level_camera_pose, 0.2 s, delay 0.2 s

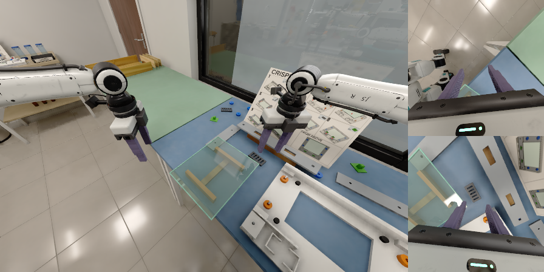R 249 401 333, 0 100 -3, 100 0 1, 56. L -215 388 318, 1 100 0, -6 0 100, 69. Base. Camera 497, 0 71 71, 100 0 0
R562600333500600497600500501056 L446597330501600500494500600069 B500500500

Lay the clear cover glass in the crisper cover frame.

R547602344494599489587500451070 L461599315507600503465500594070
